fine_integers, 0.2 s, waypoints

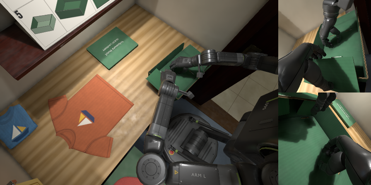R 446 -130 16, 2 2 -100, 93 38 3, 27, tips 16 29 122, 20 71 125, 4 71 125, -12 73 122, -28 75 110. L 436 14 95, 5 -11 -99, -40 91 -13, 78, tips 9 6 122, 21 -87 125, 4 -88 125, -12 -90 121, -27 -90 109. Base. Camera 368 413 857, 19 -31 -93, -76 -64 6
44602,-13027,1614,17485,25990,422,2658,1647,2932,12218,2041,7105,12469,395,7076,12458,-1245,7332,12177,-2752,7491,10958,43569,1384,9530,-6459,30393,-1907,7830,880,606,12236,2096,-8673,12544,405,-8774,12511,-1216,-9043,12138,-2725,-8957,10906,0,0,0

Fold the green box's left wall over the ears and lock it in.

44063,-13271,89,17537,26110,-21,3426,1479,2205,12392,2071,7130,12527,395,7195,12526,-1249,7360,12175,-2735,7569,10919,43590,1232,9496,-6334,30668,-1017,5964,1483,-847,12537,2097,-8282,12545,405,-8425,12511,-1268,-8842,12153,-2733,-8721,10916,-15,-2,0
